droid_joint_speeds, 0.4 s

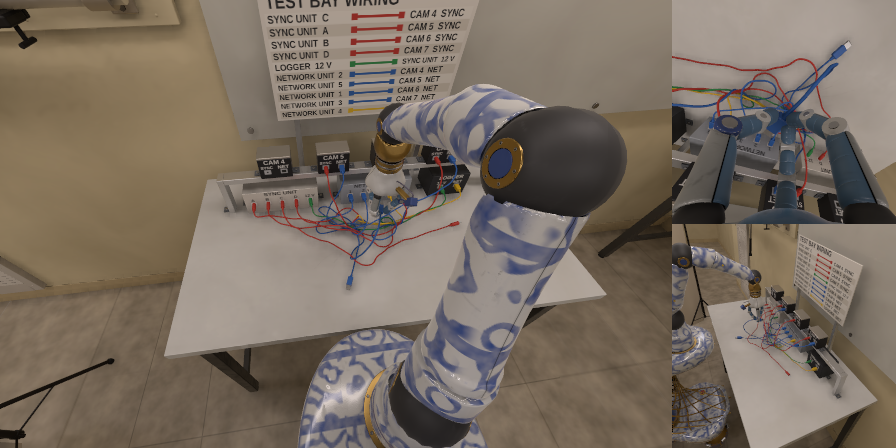R joints 38 18 38 106 -14 58 -76, 489 -42 996, 5 -1 -100, 14 99 0, 8, tips 0 -16 146, 8 7 144, -4 9 144. Torso joints 504. Base. Head -8 50. Camera 16 140 1524, 64 -9 -77, -14 -99 0

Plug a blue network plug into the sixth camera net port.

[-0.08, 0.18, -0.33, -0.40, -0.18, 0.02, 0.65, 0.95, 0.000, 0.000, 0.000, 0.000, 0.000, 0.000, 0.000, 0.000, -0.002, 0.000, 0.000, 0.000, 0.000, 0.00, 0.00]
